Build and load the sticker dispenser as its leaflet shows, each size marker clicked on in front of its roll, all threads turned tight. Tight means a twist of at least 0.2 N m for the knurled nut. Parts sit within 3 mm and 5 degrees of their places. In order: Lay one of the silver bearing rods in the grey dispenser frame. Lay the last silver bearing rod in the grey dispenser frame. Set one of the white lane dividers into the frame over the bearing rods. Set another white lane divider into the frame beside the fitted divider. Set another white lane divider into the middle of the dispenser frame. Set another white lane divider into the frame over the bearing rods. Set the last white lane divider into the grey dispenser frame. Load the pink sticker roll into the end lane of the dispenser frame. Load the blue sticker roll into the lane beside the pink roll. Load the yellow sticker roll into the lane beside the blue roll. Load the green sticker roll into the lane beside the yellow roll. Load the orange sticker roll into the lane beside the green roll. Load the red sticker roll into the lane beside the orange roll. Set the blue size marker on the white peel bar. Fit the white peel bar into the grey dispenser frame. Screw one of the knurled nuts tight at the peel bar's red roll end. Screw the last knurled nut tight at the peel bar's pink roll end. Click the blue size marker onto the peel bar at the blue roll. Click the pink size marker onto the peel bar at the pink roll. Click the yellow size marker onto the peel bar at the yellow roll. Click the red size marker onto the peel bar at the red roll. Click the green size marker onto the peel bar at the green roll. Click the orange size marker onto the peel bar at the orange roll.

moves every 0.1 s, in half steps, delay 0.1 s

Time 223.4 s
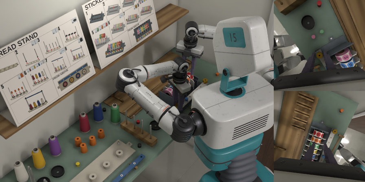C541 R558816646500600500588500452036e632760636 L542836602500600500445500584036e481756560

L500500500500390500500
L500500500500390500500
L500500500500392500500e506480498
L500500500500392500500
L500500500500390500500
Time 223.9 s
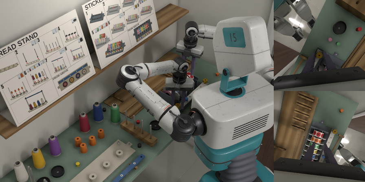C541 R558816646500600500588500452036e632760636 L542836602500600500400500496036e482752560

L500500500500390500500
L500500500500392502500
L500500500500392502500e514474499
L500500500500390500500
L500498500500390500500
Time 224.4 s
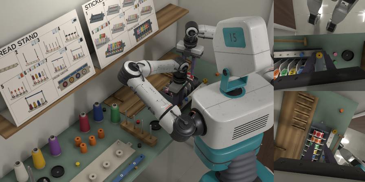C541 R558816646500600500588500452036e632760636 L542836602500600500452500412036e485746559

L500498500500392500500
L500500500500398500500
L500500500500436500500
L500500500500478500500
hold
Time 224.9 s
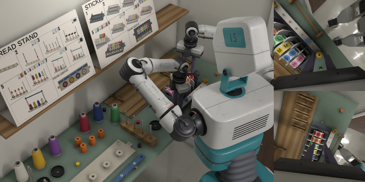C541 R558816646500600500588500452036e632760636 L542836602500600500530500405036e487741559

hold
L500500500500500500464
hold
hold
hold
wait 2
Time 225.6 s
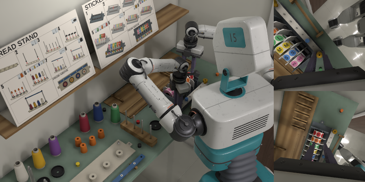C541 R558816646500600500588500452036e632760636 L542836602500600500530500405024e487741559

L500500500500524500500
L500500500500566500500
L500500500500596500500e492516503
L500500500500604500500
L500500500500604500500
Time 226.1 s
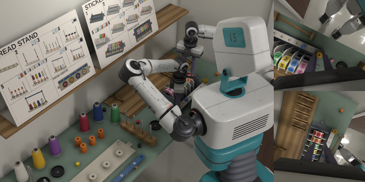C541 R558816646500600500588500452036e632760636 L542836602500600500478500402024e486744559

L500500498500604500500
L500500498500604500500
L500500498500604500500
L500500498500604500500e496514502
L500500498500606500500
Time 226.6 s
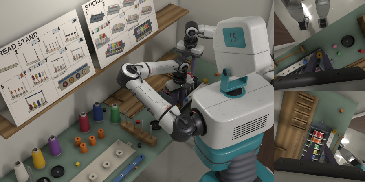C541 R558816646500600500588500452036e632760636 L542836602500600500407500464024e483750560

L500500498500606500500
L500500498500604500500
L500500498500604500500
L500500498500604500500e496510500
L498500498500604500500
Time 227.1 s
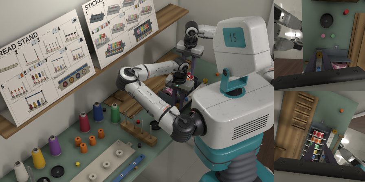C541 R558816646500600500588500452036e632760636 L542836602500600500418500558024e482754560

L498500498500606500500
L498500498500606500500
L498500498500604500500
L498500498500604500500e498508500
L498500500500604500500
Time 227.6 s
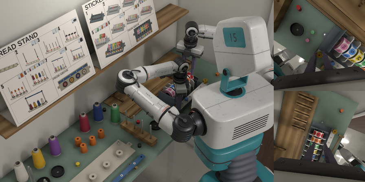C541 R558816646500600500588500452036e632760636 L542836602500600500503500600024e480758560

L498500500500604500500
L498500500500606500500
L498500500500606500500
L498500500500604500500e500502500
L498500500500604500500
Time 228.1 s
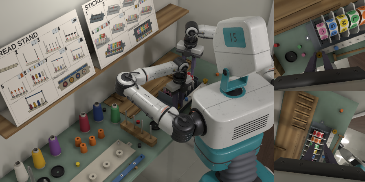C541 R558816646500600500588500452036e632760636 L542836602500600500585500552024e480762561

L498500500500606500500
L498500500500582502500
L500500500500542502500
hold
L500500498500506500500
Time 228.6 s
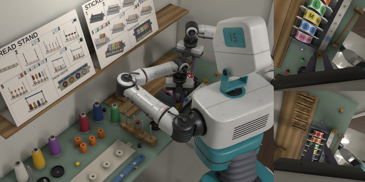C541 R558816646500600500588500452036e632760636 L542836602500600500600500490025e480763561

hold
R517490507 L500500498500504500511
R544470521
R569452533
R581444538
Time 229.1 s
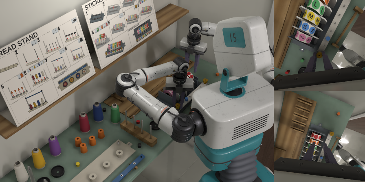C541 R565811649500600500588500452036e636759636 L542836602500600500599500490024e480763561

R585442540e564470493
R585442542e563458485
R585444542e559452479 L500482502
R583444540e551462480 L500452502
R573450537e541468481 L509438511500506500500
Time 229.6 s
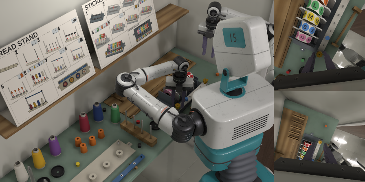C541 R590794661499600500588500452036e656748632 L542832602500600500599500488035e480761560

R558460528e529474484 L524446528500518500500
R540474519e517478487 L539466543500530500500
R517490509 L546484551500534500500
L542506549500532500500
L535526539500526500500
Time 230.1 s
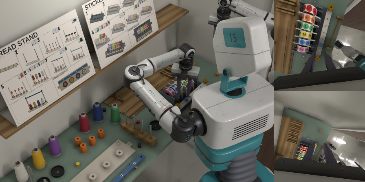C541 R599788665500600500588500452036e661743629 L551823612500600500594500467035e488757567

R500500500 L524536526500518500500
L511532511502508500500
L502522504
L500510500
hold
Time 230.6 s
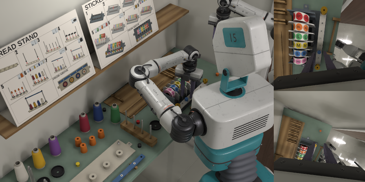C541 R599788665500600500588500452036e661743629 L555831616500600500590500456035e494762573

L500500500
hold
hold
L500500500500500500491
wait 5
L500512500
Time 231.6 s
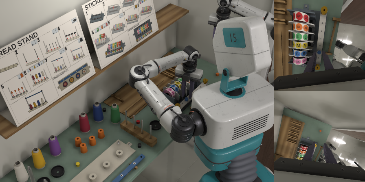C541 R599788665500600500588500452036e661743629 L555831616500600500590500457026e494762573

L500534502
L500540502
hold
L500504500
hold
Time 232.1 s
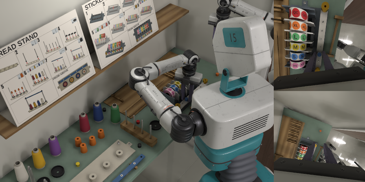C541 R599788665500600500588500452036e661743629 L555837617500600500590500457026e494765573

hold
L500500500500500500474
hold
hold
hold
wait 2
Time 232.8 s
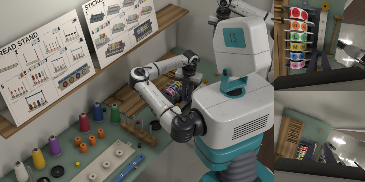C541 R599788665500600500588500452036e661743629 L555837617500600500590500457017e494765573

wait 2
L500508500
L500516500
L500522500
L500526500
L500528500
hold
L500528500
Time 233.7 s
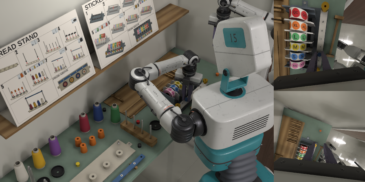C541 R599788665500600500588500452036e661743629 L555837617500600501590501457017e494766573

L500526500
L500520500
L500512500
L500506500
L500500500
L500498500
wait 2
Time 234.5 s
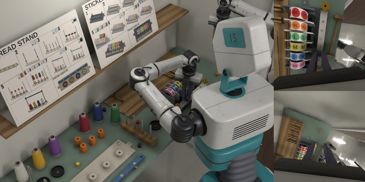C541 R599788665500600500588500452036e661744629 L555837617500600500590500457017e494766573

hold
hold
L500496500
hold
hold
hold
L500494500
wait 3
L500494500500500500510
L500494500500500500509
hold
hold
L500484498
